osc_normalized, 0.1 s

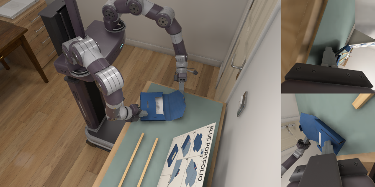R 396 -183 54, 51 60 -61, -40 -47 -79, 0. L 547 37 40, 27 -75 -61, 19 -57 80, 0. Base. Camera 624 -751 1012, -25 57 -79, 93 38 -2

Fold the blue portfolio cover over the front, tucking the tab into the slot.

[0.000, 0.000, 0.000, 0.004, -0.002, 0.003, 1.00, -0.076, -0.029, -0.005, 0.000, 0.000, 0.000, 1.00, 0.000, 0.000, 0.000]
